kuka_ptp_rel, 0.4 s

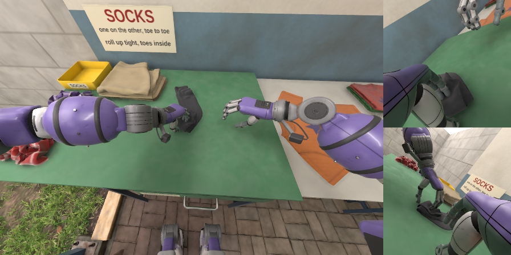R joints 43 60 -24 117 96 -43 -41, 458 -150 902, 20 37 -91, 43 80 42, 41, tips 15 19 124, 21 75 125, 4 75 125, -13 76 122. L joints 98 48 -98 120 24 -45 62, 486 44 842, 16 -12 -98, -79 58 -20, 44, tips 15 -18 124, 21 -76 125, 4 -78 125, -13 -77 122. Torso joints 408. Base. Head 0 55. Camera 166 0 1277, 57 0 -82, 0 -100 0

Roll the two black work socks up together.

L: PTP_REL {A1 -2.03, A2 0.19, A3 1.23, A4 -0.23, A5 -4.05, A6 1.15, A7 1.49}
L: GRIP(29.6)
L: SET_thumb({thumb_x 0.5, thumb_y -3.2, thumb_z 0.3})
L: SET_index({index_x 0.1, index_y 4.8, index_z 0.0})
L: SET_middle({middle_x 0.0, middle_y 5.4, middle_z 0.0})
L: SET_ring({ring_x 0.0, ring_y 4.1, ring_z 0.0})
